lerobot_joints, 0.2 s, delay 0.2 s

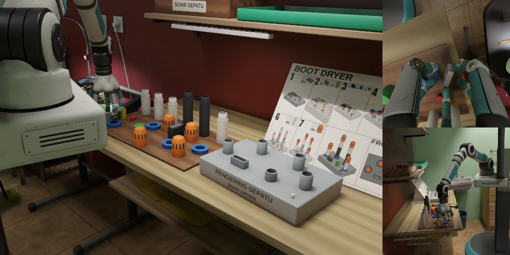R joints -62 58 76 0 45 29, 358 566 807, 0 0 -100, 84 54 0, 49, tips 0 -32 146, 30 -10 146, 19 26 146, -19 26 146, -30 -10 146. Torso joints 693. Base. Camera -1 -692 1254, 47 80 -37, 87 -50 1
{"j1.pos": -62.2, "j2.pos": 57.8, "j3.pos": 76.5, "j4.pos": 0.0, "j5.pos": 45.5, "j6.pos": 29.3, "grip.pos": 31, "thumb_x.pos": 0.0, "thumb_y.pos": -32.4, "thumb_z.pos": 146.4, "index_x.pos": 30.3, "index_y.pos": -10.0, "index_z.pos": 146.3, "middle_x.pos": 19.0, "middle_y.pos": 26.2, "middle_z.pos": 146.4, "ring_x.pos": -18.9, "ring_y.pos": 26.2, "ring_z.pos": 146.4, "little_x.pos": -30.3, "little_y.pos": -10.0, "little_z.pos": 146.3, "t1.pos": 692.8, "forward.pos": 0.0, "left.pos": 0.0, "turn_left.pos": 0.0}

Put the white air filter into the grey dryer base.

{"j1.pos": -62.2, "j2.pos": 57.7, "j3.pos": 76.6, "j4.pos": 0.0, "j5.pos": 45.4, "j6.pos": 29.3, "grip.pos": 19, "thumb_x.pos": 0.0, "thumb_y.pos": -19.1, "thumb_z.pos": 148.5, "index_x.pos": 25.3, "index_y.pos": -8.0, "index_z.pos": 146.3, "middle_x.pos": 13.3, "middle_y.pos": 18.3, "middle_z.pos": 147.9, "ring_x.pos": -15.9, "ring_y.pos": 21.2, "ring_z.pos": 146.4, "little_x.pos": -21.1, "little_y.pos": -6.6, "little_z.pos": 147.8, "t1.pos": 692.8, "forward.pos": 0.0, "left.pos": 0.0, "turn_left.pos": 0.0}
